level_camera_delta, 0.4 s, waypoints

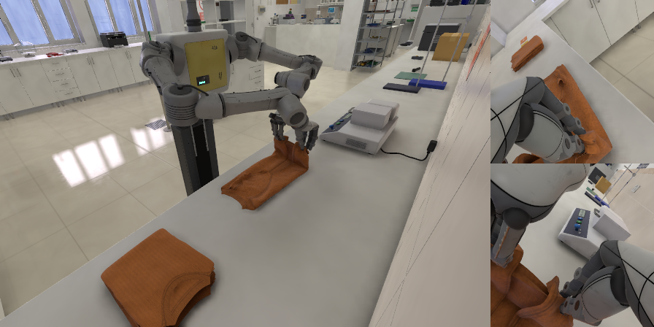R 220 466 821, 8 99 9, 69 -12 71, 0, tips 17 42 135, 26 55 136, 7 55 136, -11 51 131. L 128 465 913, 3 100 4, 70 -5 71, 0, tips 17 -39 135, 25 -54 136, 6 -55 137, -11 -51 132. Base. Camera 571, -2 55 83, 100 4 0

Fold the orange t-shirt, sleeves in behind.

R499498500500500500500t506547473i492473486m499485492r500501500 L499498499500500500500t507453473i493526486m499517491r500500500 B500500500
